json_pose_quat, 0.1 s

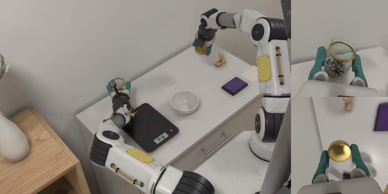R 572 -401 185, 32 -14 -94, -94 -20 -29, 54. L 689 -35 115, 86 -49 -16, -50 -87 0, 68. Camera -247 511 1113, 57 -42 -71, -64 -77 -6
{"right": {"position": [0.572, -0.401, 0.185], "rotation": [0.050, -0.757, 0.630, -0.167], "gripper": 0.054}, "left": {"position": [0.689, -0.035, 0.115], "rotation": [0.169, 0.735, -0.196, 0.627], "gripper": 0.068}}

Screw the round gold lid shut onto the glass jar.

{"right": {"gripper": 0.045}, "left": {"position": [0.687, -0.037, 0.115], "rotation": [0.169, 0.731, -0.204, 0.629], "gripper": 0.055}}
